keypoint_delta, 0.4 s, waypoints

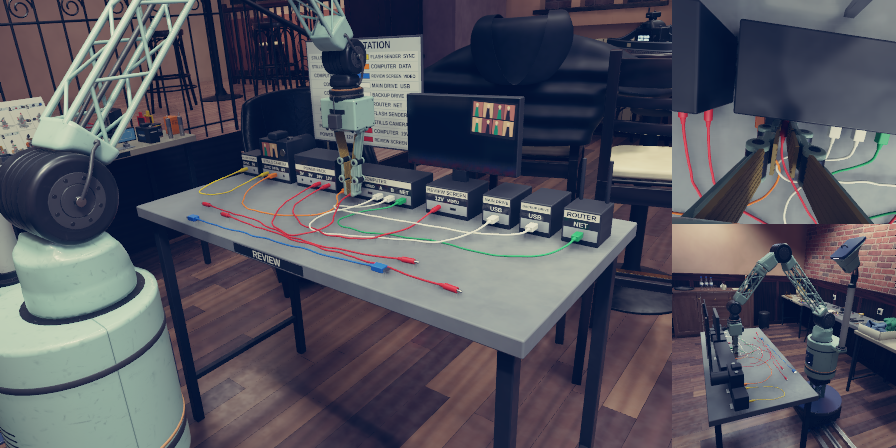R 13 422 1381, 0 100 0, 73 0 -68, 11. Base. Camera 466, -3 36 93, 100 8 0

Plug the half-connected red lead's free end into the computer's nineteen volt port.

R508501510509499492493499506 B500500500
